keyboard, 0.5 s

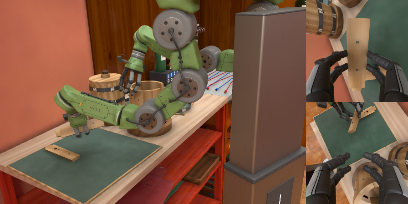R -136 399 1276, -35 90 -25, -48 6 88, 31, tips 18 -23 147, 18 23 146, -18 23 146, -18 -23 146. L -326 513 1161, -5 73 68, 25 67 -70, 39, tips 19 28 146, 18 -27 146, -18 -27 146, -18 29 146. Base. Camera 643, -2 34 94, 100 5 0

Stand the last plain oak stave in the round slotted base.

R> a53 f23 s35 k23 e21 l5 L> d44 r25 w25 i15 q11 l13 x15
